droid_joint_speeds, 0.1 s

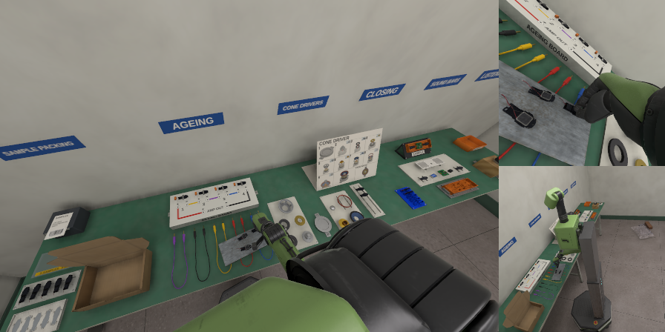R joints -20 5 98 -40 6, 355 -195 36, 0 -2 -100, 100 -5 0, 0, tips 15 42 124, 23 49 125, 6 49 124, -10 41 61. Torso joints 906. Base. Camera 118 -33 857, 57 -28 -77, -44 -90 0

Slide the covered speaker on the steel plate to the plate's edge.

[-0.01, -0.01, 0.02, 0.00, -0.01, 1.00, 0.000, 0.000, 0.000, 0.000, 0.000, 0.000, 0.000, 0.000, 0.000, 0.000, 0.000, 0.000, 0.000, 0.000, 0.000, 0.00]
